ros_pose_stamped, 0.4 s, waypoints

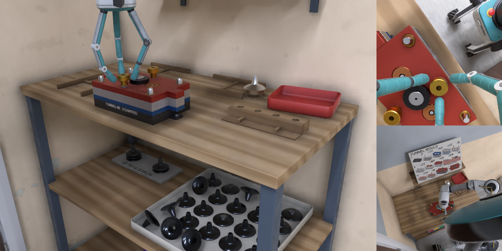R 445 7 94, 0 0 -100, -53 85 0, 37, tips 0 -25 199, 21 13 200, -22 13 199. Base. Camera 12 -693 311, 62 68 -39, 74 -68 -2
pose: {position: {x: 0.4452, y: 0.0074, z: 0.0940}, orientation: {x: 0.278, y: -0.961, z: 0.001, w: 0.001}}
gripper: {position: 0.0372}
thumb: {thumb_x: 0.0000, thumb_y: -0.0248, thumb_z: 0.1990}
index: {index_x: 0.0214, index_y: 0.0129, index_z: 0.1996}
middle: {middle_x: -0.0217, middle_y: 0.0129, middle_z: 0.1992}
base: {forward: 0.0000, left: 0.0000, turn_left: 0.000}

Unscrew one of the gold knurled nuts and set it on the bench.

pose: {position: {x: 0.4452, y: 0.0080, z: 0.0933}, orientation: {x: 0.279, y: -0.960, z: 0.001, w: 0.001}}
gripper: {position: 0.0214}
thumb: {thumb_x: 0.0000, thumb_y: -0.0180, thumb_z: 0.1990}
index: {index_x: 0.0156, index_y: 0.0083, index_z: 0.1996}
middle: {middle_x: -0.0153, middle_y: 0.0095, middle_z: 0.1992}
base: {forward: -0.0001, left: 0.0001, turn_left: 0.000}
